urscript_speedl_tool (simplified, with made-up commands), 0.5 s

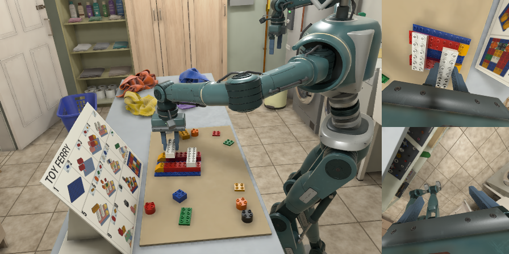R 404 395 1536, 0 100 0, 52 0 85, 110. L -100 560 917, 0 100 2, -100 0 4, 31. Base. Camera 644, -3 47 88, 100 5 0

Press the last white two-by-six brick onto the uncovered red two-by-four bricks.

right: speedl(in_tool([0.000, 0.000, 0.000, 0.00, 0.00, 0.00]), a=5)
right: rq_move(0)
left: speedl(in_tool([0.018, -0.012, 0.006, -0.02, 0.02, 0.00]), a=5)
left: rq_move(207)
set_base([0.000, 0.000, 0.000])
